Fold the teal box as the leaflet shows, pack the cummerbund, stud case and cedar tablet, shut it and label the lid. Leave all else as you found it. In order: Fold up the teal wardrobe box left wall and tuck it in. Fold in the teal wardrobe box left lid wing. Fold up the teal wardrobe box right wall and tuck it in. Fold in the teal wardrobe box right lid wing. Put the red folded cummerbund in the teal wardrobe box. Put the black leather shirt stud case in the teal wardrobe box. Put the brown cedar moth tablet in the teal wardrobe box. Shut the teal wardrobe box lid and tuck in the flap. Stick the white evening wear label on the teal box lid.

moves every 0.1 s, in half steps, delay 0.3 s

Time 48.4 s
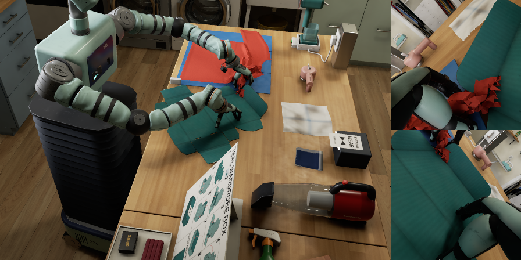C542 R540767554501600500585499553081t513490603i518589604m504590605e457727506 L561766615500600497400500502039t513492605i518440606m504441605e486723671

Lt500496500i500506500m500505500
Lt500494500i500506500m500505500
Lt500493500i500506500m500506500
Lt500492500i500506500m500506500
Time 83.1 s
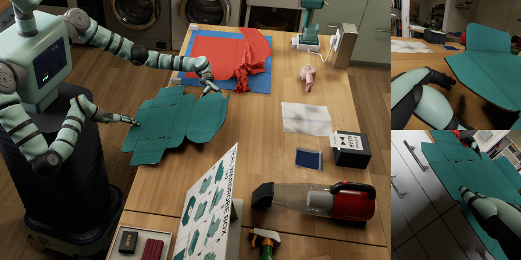C542 R428781554517598502598483513025t547587563i522620581m504629585e381749477 L522766576471553420408507538081t513510603i518411604m503410605e443740633

R497480500 L496494486
R500474500
R507468501
R533460506m500501500
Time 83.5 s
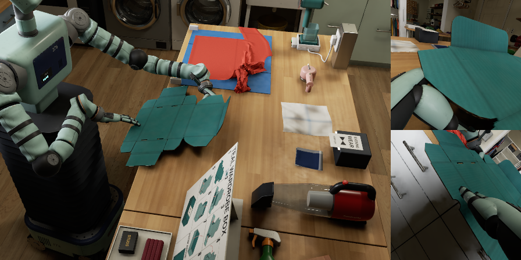C542 R428780554517599502598483513025t547587563i522620581m504628586e381749477 L521766564471553420408507538081t513510603i518411604m503410605e442741629

R561456510e547470514
R575464508e553460514
R580472505500500503500m500500499e547460514
R580482502e542464515
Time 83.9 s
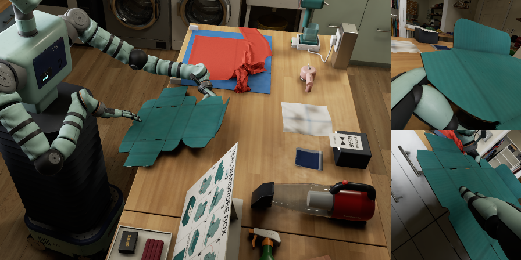C542 R434773555517599502598483513025t547587563i522620581m504629585e387745479 L521766565471553420408507538081t513510603i518411604m503410605e442741629

R573494504499500504500m500501498e535470517
R549516503499500504500m500501498e519488515
R523540500e501504508 L493492499
R507550498 L479476504498502499500
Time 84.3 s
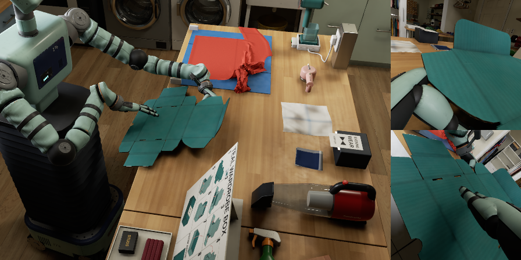C542 R452768556514599502598486513024t547587563i522620581m504628587e397737483 L521766565471553420408507538081t513510603i518411604m503410605e442741629

R500550497 L465458508497506500500
R497538498500500503500 L455454508496512502500t501502500
Ri500499501m500498502 L452458503496518502500t503505499
Ri500497504 L450470499499520502500t505507499
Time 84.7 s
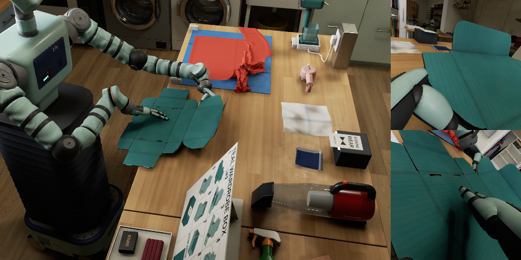C542 R457776556514599502598486514026t547587563i522621581m504631583e396739485 L518763565470552420408507539081t511507604i518411604m503410605e440743633

Ri501496505 L444480497504520501500t508510498
Ri501496506m501496505 L438490497508518499500t510513497
Rm501495505 L439502500508516496500t511513496
Rm501495506 L449512503508510496500t508512496
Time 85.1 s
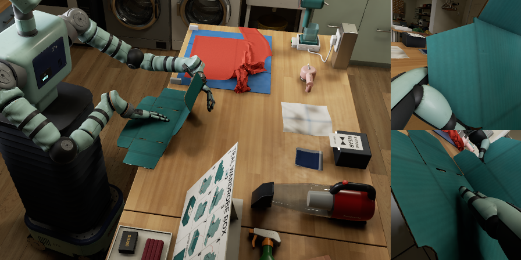C542 R457778556517599502598483513029t547587563i522623577m503633580e395740484 L507756567460551424414508550079t506502605i518411604m503410605e437745639

Ri500496505m501494506 L461520505508504496500t505510496
Ri500496505m501494506 L479514504505502497500t504508497
Rm501494506 L497504500t502507497
Ri500495505m501494505 L527492498499502502500t500508497
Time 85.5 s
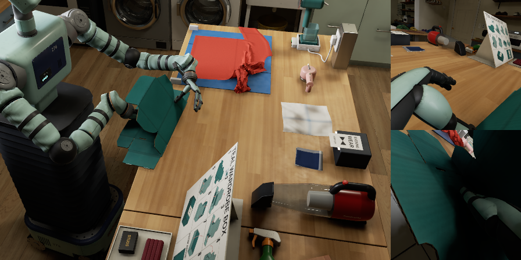C542 R457778556517599502598483513029t547587563i523623578m504633580e395740484 L495757567455557431419507558081t517512603i518411604m503410605e432749644

Ri500495506m501495505 L557484502498504503500t498508497
Ri500494507 L571496513497500500500t496504498
Ri500493508m500493506 L564514522498496499500t495501499
Rm500492508 L538512517t495498500
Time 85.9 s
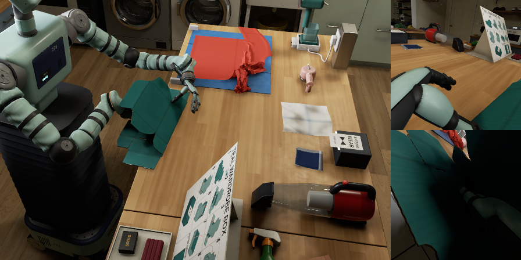C542 R457778556517599502598483513029t547587563i523623578m504634579e395740484 L498757567454558433421507560081t521515602i518411604m503410605e437745641

Ri500492509m500491509 Lt494497501
Ri500492509m500491510 Lt495497501
Ri500491509m500491510 Lt497497501
Ri499491510m500491511 L500498500t499498501
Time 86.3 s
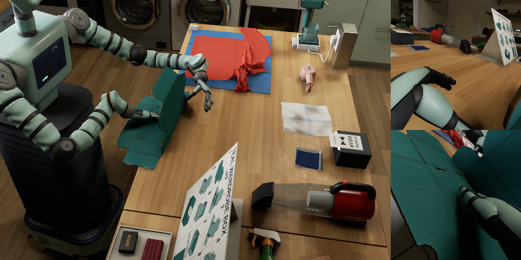C542 R457778556517599502598483513028t547587563i523623578m504632579e395740484 L509759571454557432420507560081t515515601i518411604m503410605e442740637

Rm500490511 Lt500498501
Rm500490512 Lt501499500
Ri500490510
Ri500489511m501489513
